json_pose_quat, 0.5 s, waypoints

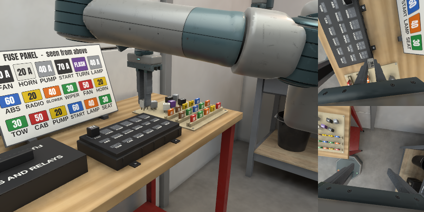R 412 -440 1155, 0 0 -100, 0 -100 0, 128. L 572 140 948, 0 -1 -100, 100 -9 0, 21. Base. Camera -34 766 1212, 62 -72 -31, -76 -65 1
{"right": {"position": [0.412, -0.440, 1.155], "rotation": [0.001, -1.000, 0.000, 0.001], "gripper": 0.128}, "left": {"position": [0.572, 0.140, 0.948], "rotation": [0.003, 0.738, 0.675, -0.002], "gripper": 0.021}, "base": [0.000, 0.000, 0.000]}

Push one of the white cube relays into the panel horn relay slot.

{"left": {"position": [0.554, 0.280, 0.960], "rotation": [0.001, 0.709, 0.705, -0.004], "gripper": 0.000}}
